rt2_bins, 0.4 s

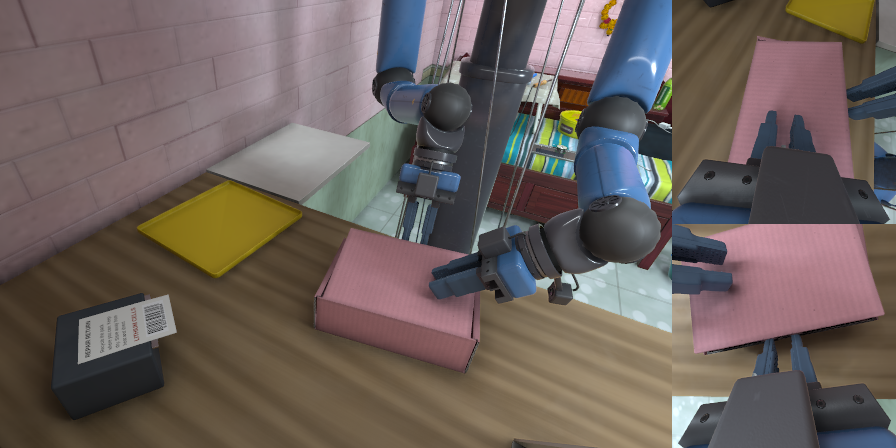R 446 -70 898, 42 1 -91, 1 -100 0, 20. L 548 -11 909, 1 -76 -65, -100 -2 0, 20. Base. Camera 992 -31 1300, -77 -26 -58, -35 93 5

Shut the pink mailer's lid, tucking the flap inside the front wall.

0 128 128 128 128 129 128 200 128 128 128 129 128 127 200 128 128 128
